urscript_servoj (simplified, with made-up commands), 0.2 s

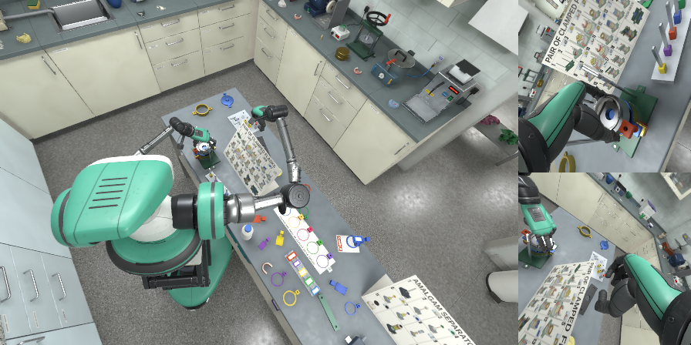R joints 32 79 -7 103 89 -78 -7, 466 -400 321, 0 0 -100, 92 39 0, 15, tips 17 26 106, 17 68 108, 6 44 74, -10 40 66, -22 39 60. L joints 55 3 -55 71 62 -70 -46, 495 -132 105, 15 0 -99, 5 100 1, 79, tips 15 1 125, 23 -95 127, 6 -92 126, -10 -43 56, -22 -41 51. Torso joints 332. Base. Camera -238 -261 1214, 45 -13 -88, -8 -99 10
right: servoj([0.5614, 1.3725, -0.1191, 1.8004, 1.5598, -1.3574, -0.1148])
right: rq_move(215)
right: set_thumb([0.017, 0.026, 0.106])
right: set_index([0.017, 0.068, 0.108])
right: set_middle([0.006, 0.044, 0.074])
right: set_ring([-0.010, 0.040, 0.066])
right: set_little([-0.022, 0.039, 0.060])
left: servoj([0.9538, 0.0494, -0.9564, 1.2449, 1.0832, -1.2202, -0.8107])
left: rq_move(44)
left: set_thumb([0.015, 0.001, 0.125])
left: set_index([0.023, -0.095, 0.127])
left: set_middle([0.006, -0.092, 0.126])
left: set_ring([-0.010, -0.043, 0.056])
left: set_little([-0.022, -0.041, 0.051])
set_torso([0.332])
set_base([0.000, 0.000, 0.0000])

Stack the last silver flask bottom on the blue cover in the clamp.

right: servoj([0.5580, 1.3746, -0.1168, 1.8013, 1.5615, -1.3557, -0.1148])
right: rq_move(213)
right: set_ring([-0.010, 0.040, 0.065])
right: set_little([-0.021, 0.039, 0.060])
left: servoj([0.9444, 0.0491, -0.9574, 1.2389, 1.0795, -1.2065, -0.8151])
left: rq_move(85)
left: set_thumb([0.015, -0.017, 0.127])
left: set_index([0.023, -0.090, 0.128])
left: set_middle([0.006, -0.080, 0.124])
left: set_ring([-0.011, -0.043, 0.056])
left: set_little([-0.021, -0.041, 0.051])
set_base([0.000, 0.000, 0.0004])
